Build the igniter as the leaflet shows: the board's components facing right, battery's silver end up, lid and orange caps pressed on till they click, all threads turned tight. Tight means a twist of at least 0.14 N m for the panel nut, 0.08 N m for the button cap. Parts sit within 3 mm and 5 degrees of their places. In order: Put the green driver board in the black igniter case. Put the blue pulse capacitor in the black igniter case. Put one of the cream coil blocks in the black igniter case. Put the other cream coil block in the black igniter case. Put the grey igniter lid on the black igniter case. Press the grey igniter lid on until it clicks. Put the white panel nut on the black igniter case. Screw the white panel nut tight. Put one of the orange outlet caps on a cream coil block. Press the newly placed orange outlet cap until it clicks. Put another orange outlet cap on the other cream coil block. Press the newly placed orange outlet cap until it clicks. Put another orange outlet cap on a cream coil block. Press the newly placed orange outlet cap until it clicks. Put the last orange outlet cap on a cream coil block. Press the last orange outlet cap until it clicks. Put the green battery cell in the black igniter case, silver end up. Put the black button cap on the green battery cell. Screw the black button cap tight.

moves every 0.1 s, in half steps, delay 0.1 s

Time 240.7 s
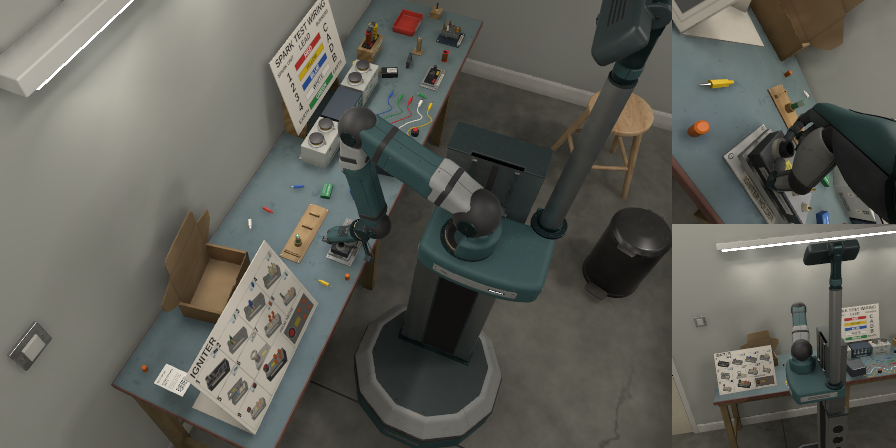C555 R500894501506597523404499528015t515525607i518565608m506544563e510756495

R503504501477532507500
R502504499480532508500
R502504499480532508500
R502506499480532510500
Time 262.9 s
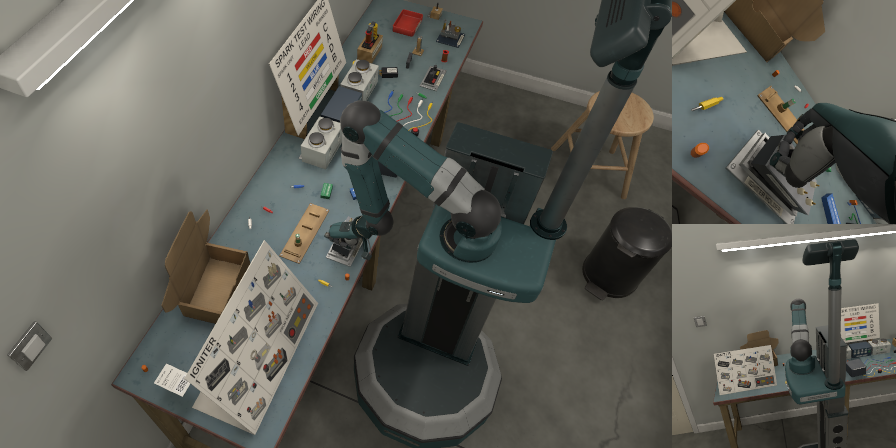C555 R501890498504599514408498538000t522545600i519562604m506544564e512751494

R503508492491510504500i501491498
R503508492491510504500t498503500i502490498
R503506492491512504500t499504500i502491498
R504506494491512504500t499505498i501491497
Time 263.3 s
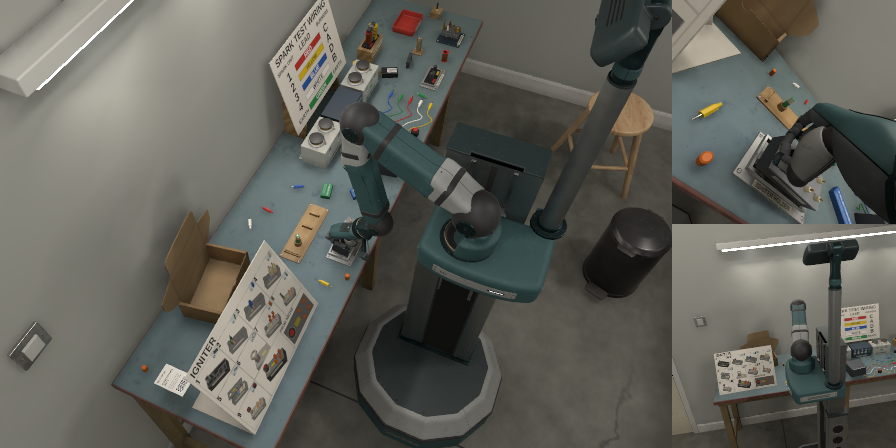C555 R501890497502600508411498545000t520546602i520558605m506545563e511752494

R503506492491512504500t499507497i501491496
Ri501491496
Rt500508496i502490496
R500502500498502501500
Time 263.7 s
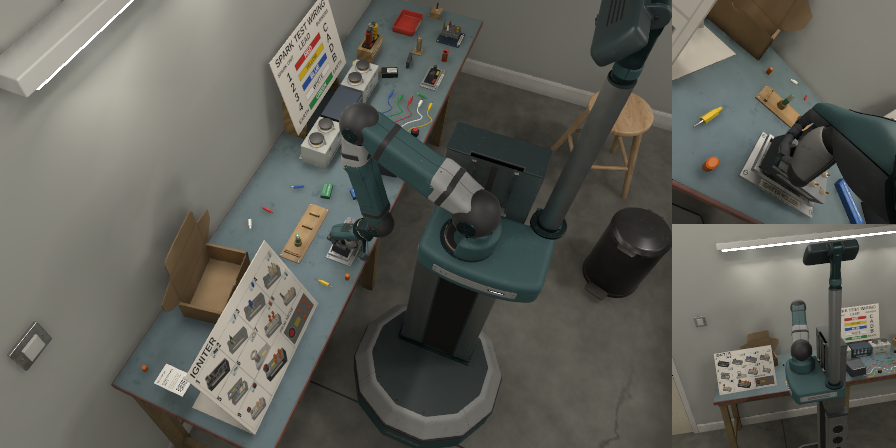C555 R501891496501600504413499549000t520546603i519557606m506545563e511752494

Rt500509495
Rt500509495
Rt500507496i500492496
Rt500509495i501490495
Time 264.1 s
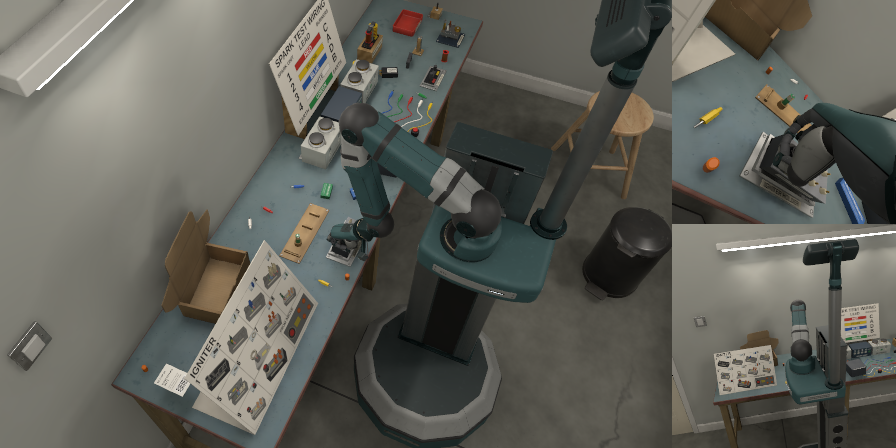C555 R501891496501600504413499550000t519546604i520556606m506545563e511753494

Rt500510494i501489494
R502502499
Rt501511493i499489494
R499500498
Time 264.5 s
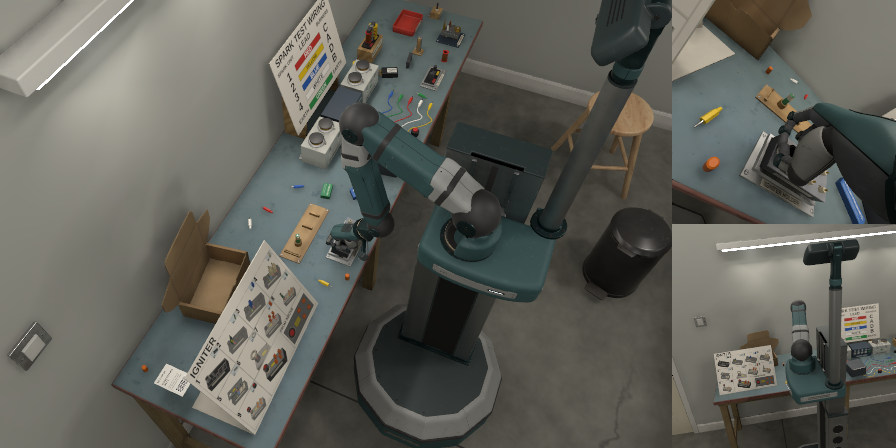C555 R502891496501600504413499550000t519546605i523555606m506545563e511753494

Rt501508495i497493496m500501498
Rt501503498i500496498
R500498500t501498500i501501500m500501497
R500490500i500501500m500499501
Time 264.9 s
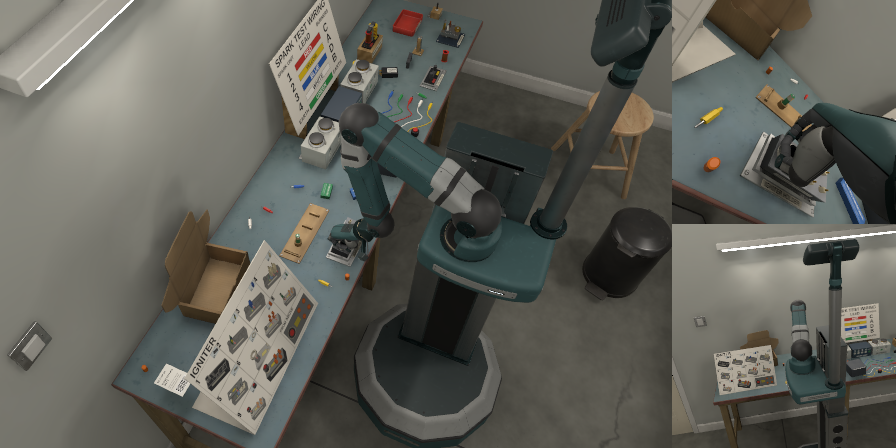C555 R501891496501600504413499550000t518545605i519556607m506546561e511753494

R501480502m500498504
R499474513500504500500m500498506
R498474527498508501500t500504498i501496498m500499505
R498476539498512501500t501510494i502491494
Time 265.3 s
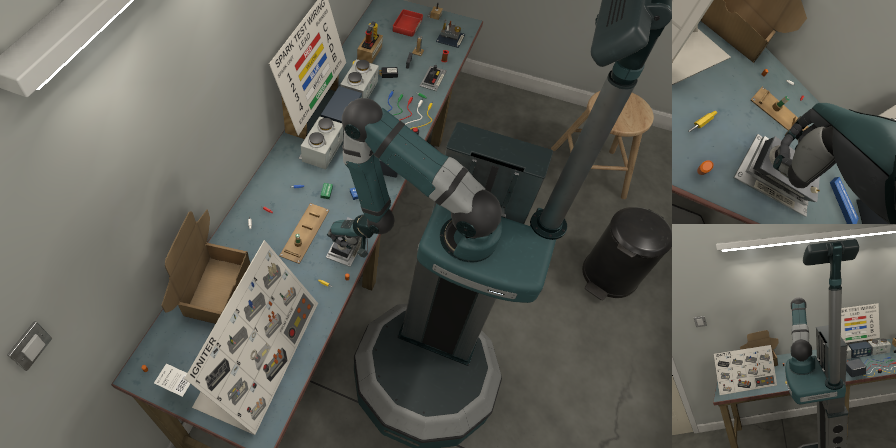C555 R501886498501600503415499552000t518544605i519557607m506544566e514747494

R499476548497512499500t502512493i503488493m500501499
R499478548499512498500t501507496i501492496m500500497
R500482543500510500500t501503498i501497498m500500497
R500490528500508500500t500498500i500501500m500500497
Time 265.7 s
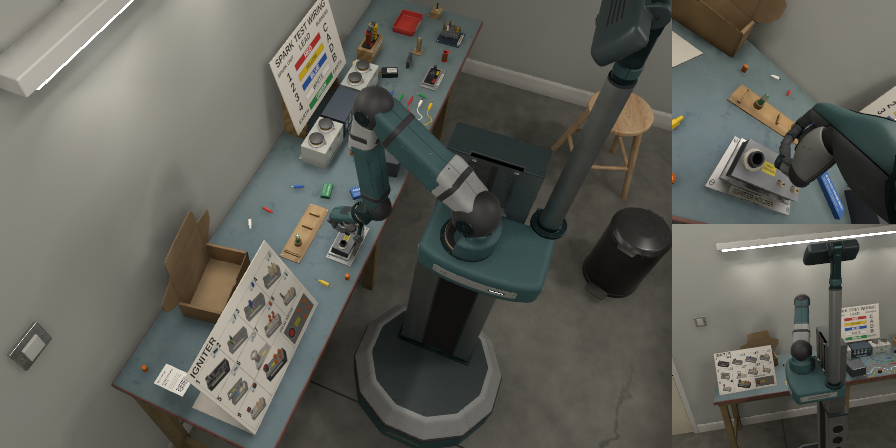C555 R501882508501600502420500560000t517545605i519555607m506544564e520741497

Ri500502500m500501499
Rm500500502
Rt501501500i501499500m500500504
Rt502507497i502493497
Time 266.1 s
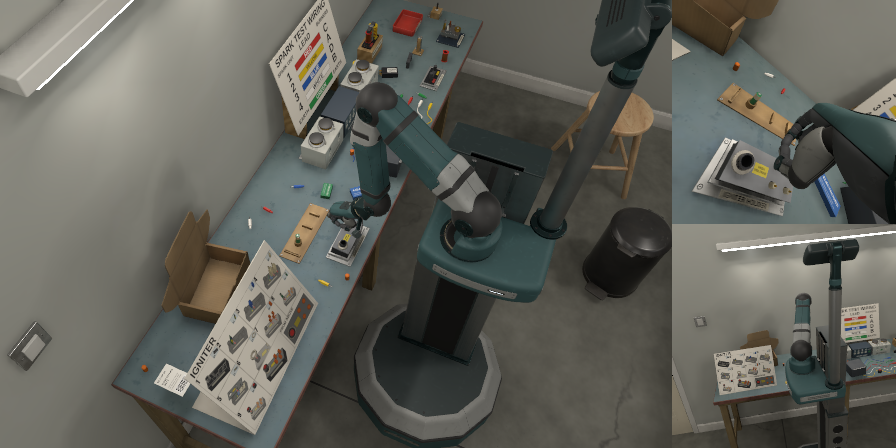C555 R501881509501600502421500561000t517544605i519557607m506544565e520741498

Rt500498502i500499501m500499509
R500498500t502498501i500501501m500500506
Rt519506503i498515511m500500519
R500500500t537521496i498555510m498522545
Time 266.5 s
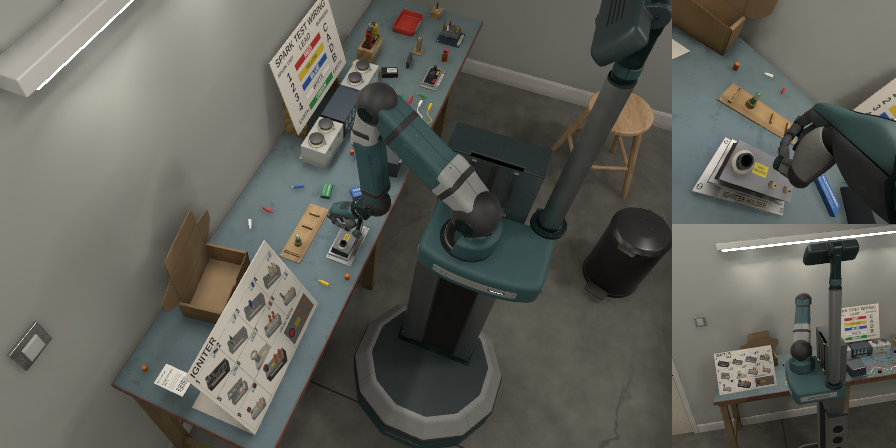C555 R501881509501600502421500561000t522544606i519559610m506543575e520740498

Rt541536485i505572498m497572550
Rt527545473i508569479m498604518
Rt503543470i509538478m500584491
Rt492530478
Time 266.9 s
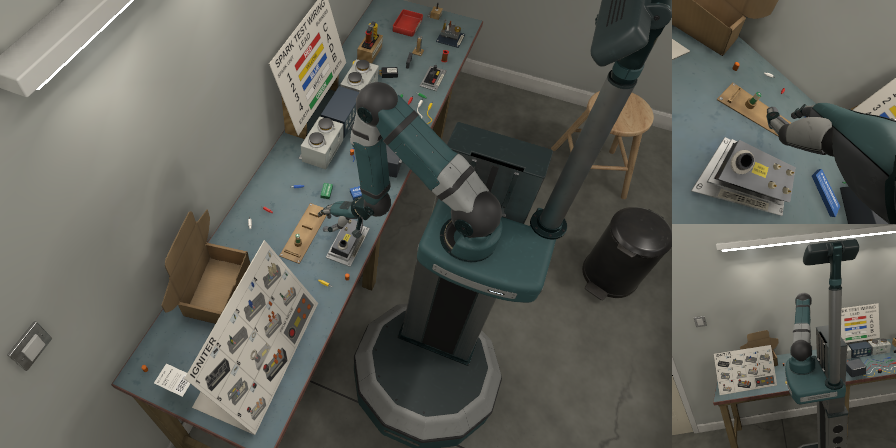C555 R501881509501600502421500561035t565589585i525639602m503638616e520741498

Rt493514488i500498502m501511491
Rt498499501i495481516m500487508
Rt497481511i490450528m500440517
Rt488466514i492422523m501404489
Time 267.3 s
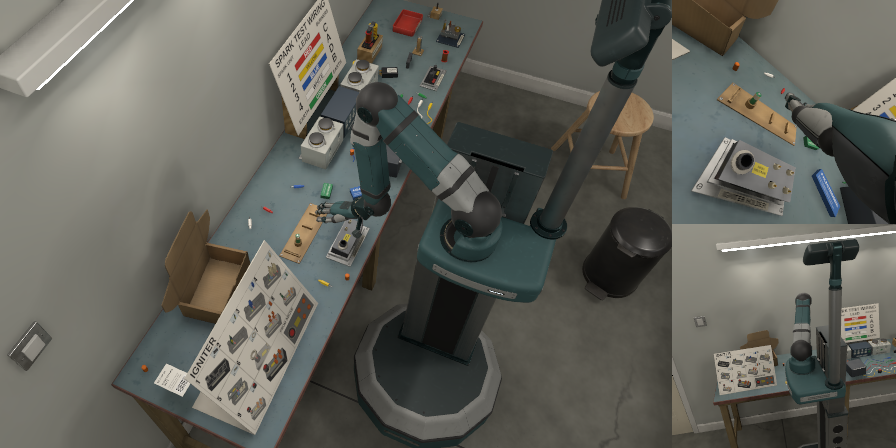C555 R501881509501600502421500561012t556598579i521622616m504628620e520741498

Rt475456506i496426509m502416456
Rt471459497i500453499m502455451
Rt477472494
Rt488486497i500496499m501499492
